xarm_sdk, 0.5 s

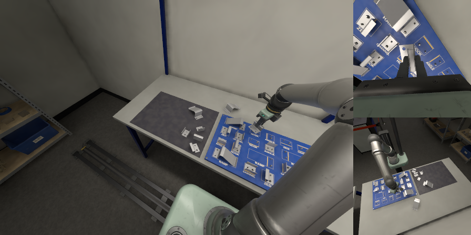R 576 -40 119, 0 0 -100, 81 -59 -1, 15. Base. Camera 0 186 660, 56 30 -77, 47 -88 0
arm.set_servo_cartesian([576.2, -39.7, 118.9, -179.7, 0.0, 53.9])
arm.set_gripper_position(115)
base.move(0.0, 0.0, 0.0)

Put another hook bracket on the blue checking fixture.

arm.set_servo_cartesian([620.3, -64.8, 82.2, -180.0, 0.0, 88.2])
arm.set_gripper_position(56)
base.move(0.0, 0.2, 0.0)
